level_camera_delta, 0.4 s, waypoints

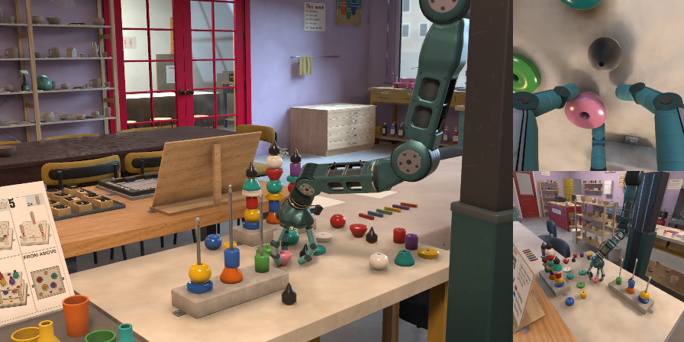R 79 523 1522, -15 99 4, 24 7 -97, 56, tips 0 -37 152, 29 17 151, -33 19 152. Base. Camera 549, 0 19 98, 100 1 0

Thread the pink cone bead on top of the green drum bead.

R490450490501500500480t500510498i493496498m511494497 B500500500
